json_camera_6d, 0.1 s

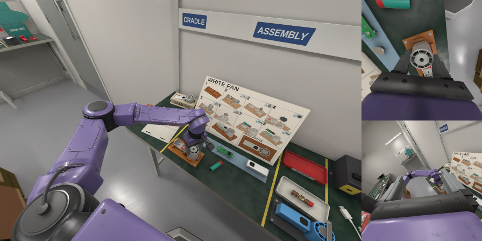R 276 44 122, -58 -53 62, 77 -13 62, 94. L 63 141 660, 0 70 71, -91 29 -29, 55. Base. Camera 1548, 0 -70 -72
{"right": {"position": [0.276, 0.044, 0.122], "rotation": [0.253, -0.838, -0.483, 0.772, -0.126, 0.623], "gripper": 0.094}, "left": {"position": [0.063, 0.141, 0.660], "rotation": [0.410, 0.652, -0.638, -0.912, 0.292, -0.287], "gripper": 0.055}, "base": [0.000, 0.000, 0.000]}

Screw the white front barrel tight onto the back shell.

{"right": {"position": [0.276, 0.044, 0.123], "rotation": [0.252, -0.838, -0.483, 0.772, -0.126, 0.623], "gripper": 0.094}, "left": {"position": [0.063, 0.141, 0.661], "rotation": [0.394, 0.659, -0.640, -0.919, 0.275, -0.282], "gripper": 0.070}, "base": [0.000, 0.000, 0.000]}
